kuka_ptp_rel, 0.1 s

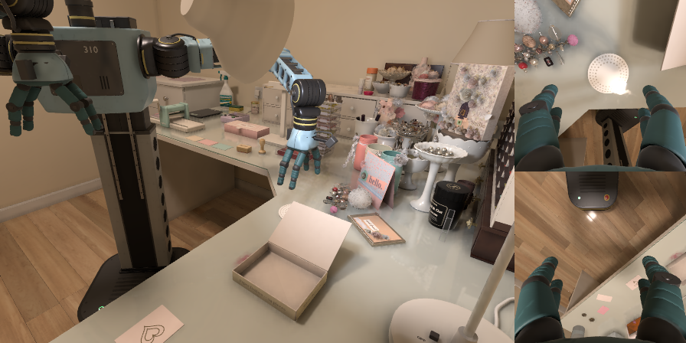R joints 102 5 -84 87 101 -98 -7, 407 63 287, 0 0 -100, 0 100 0, 112, tips 19 -66 131, 19 66 131, -19 66 131, -19 -66 131. L joints 70 109 -88 98 -85 72 -58, 297 588 113, 1 -2 -100, 69 -72 2, 112, tips 19 66 131, 19 -66 131, -19 -66 131, -19 66 131. Torso joints 675. Camera 980 390 435, -91 10 -41, 11 99 1

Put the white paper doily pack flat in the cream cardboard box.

L: PTP_REL {A1 0.09, A2 -0.04, A3 -0.22, A4 -0.11, A5 -0.01, A6 -0.12, A7 -0.08}
